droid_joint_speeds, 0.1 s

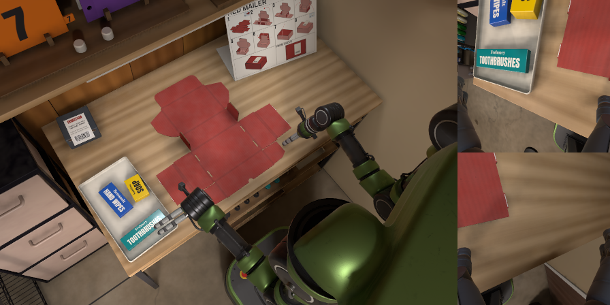R joints 8 -14 107 16 -81 79, 429 -298 872, 24 -44 -87, -11 -90 42, 126, tips 0 -101 128, 12 102 129, -12 102 129. L joints 8 -14 107 16 -81 79, 428 297 872, 23 44 -87, 11 -90 -42, 126, tips 0 103 127, 12 -102 129, -12 -102 129. Torso joints 745. Base. Camera 122 432 2094, 30 -31 -90, -59 -80 8

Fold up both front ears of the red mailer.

[-0.11, 0.00, -0.03, -0.02, 0.06, 0.10, 0.00, 0.000, 0.000, 0.000, 0.000, 0.000, 0.000, 0.000, 0.000, 0.000, -0.07, -0.01, -0.04, -0.01, 0.07, 0.06, 0.00, 0.000, 0.000, 0.000, 0.000, 0.000, 0.000, 0.000, 0.000, 0.000, 0.000, 0.000, 0.000, 0.00]
